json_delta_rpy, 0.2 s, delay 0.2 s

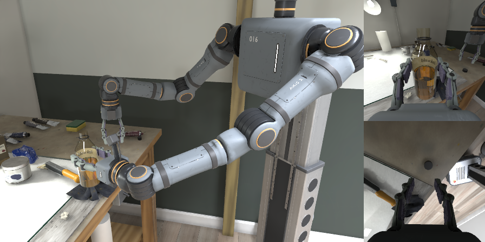R 500 -421 1004, 1 1 -100, -95 30 -1, 50. L 669 -141 1102, 34 -94 0, -94 -34 0, 57. Camera 812 612 1484, -49 -79 -36, -85 53 0

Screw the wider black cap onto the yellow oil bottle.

{"right": {"position": {"x": 0.2, "y": -0.5, "z": -1.4}, "rotation": {"roll": -0.3, "pitch": 0.0, "yaw": 0.6}}, "left": {"position": {"x": 0.3, "y": 0.1, "z": -0.1}, "grip": 0.42}}
